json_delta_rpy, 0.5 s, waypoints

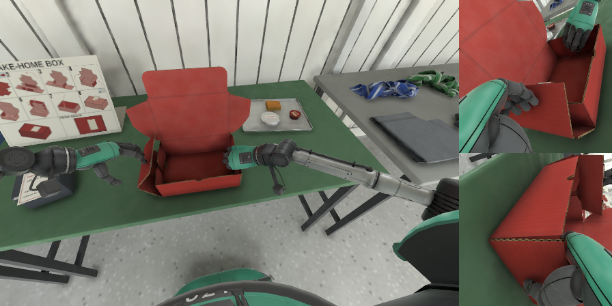R 491 -124 31, 60 -2 -80, 4 100 1, 4, tips 18 40 123, 20 59 124, 5 60 123, -13 60 121, -27 61 110. L 459 205 117, 6 -27 -96, -59 77 -26, 73, tips 15 -3 124, 21 -91 125, 4 -91 125, -13 -91 122, -27 -93 108. Base. Head -11 46. Camera 112 -16 559, 62 -14 -77, -20 -98 2

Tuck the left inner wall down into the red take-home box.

{"right": {"position": {"x": 0.2, "y": 0.2, "z": -2.4}, "rotation": {"roll": 0.3, "pitch": -0.2, "yaw": -0.1}, "grip": 0.00, "thumb": {"thumb_x": 4.4, "thumb_y": 25.0, "thumb_z": -12.0}, "index": {"index_x": 0.0, "index_y": -12.9, "index_z": -4.9}, "middle": {"middle_x": 0.1, "middle_y": -3.3, "middle_z": -1.2}, "ring": {"ring_x": 0.5, "ring_y": -3.8, "ring_z": -1.2}, "little": {"little_x": 0.1, "little_y": -0.1, "little_z": 0.0}}, "left": {"position": {"x": 19.6, "y": 6.6, "z": -17.0}, "rotation": {"roll": -12.4, "pitch": -12.7, "yaw": -13.2}, "thumb": {"thumb_x": 0.1, "thumb_y": -0.2, "thumb_z": -0.1}, "index": {"index_x": 0.0, "index_y": 0.1, "index_z": 0.0}, "middle": {"middle_x": -0.2, "middle_y": -0.2, "middle_z": 0.0}, "ring": {"ring_x": 0.0, "ring_y": -0.2, "ring_z": 0.0}, "little": {"little_x": 0.0, "little_y": 0.4, "little_z": 0.1}}, "base": {"forward": -0.1, "left": 0.0, "turn_left": 0.0}}
